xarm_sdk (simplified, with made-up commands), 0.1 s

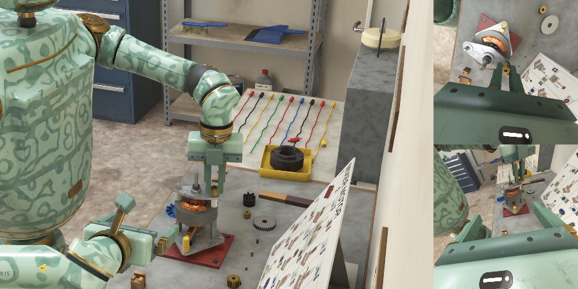R 433 -223 211, -4 95 -30, 100 4 0, 110. L 490 12 169, 0 -1 -100, 96 29 0, 15. Base. Camera 818 -995 823, -27 84 -46, 95 32 2
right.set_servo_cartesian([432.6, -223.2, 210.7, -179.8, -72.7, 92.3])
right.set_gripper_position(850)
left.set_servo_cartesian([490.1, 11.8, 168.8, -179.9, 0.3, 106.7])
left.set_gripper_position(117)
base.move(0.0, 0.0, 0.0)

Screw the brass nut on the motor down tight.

right.set_servo_cartesian([432.5, -222.8, 210.6, -179.7, -72.7, 92.3])
left.set_servo_cartesian([490.6, 13.0, 169.3, -179.8, 0.3, 100.2])
left.set_gripper_position(195)
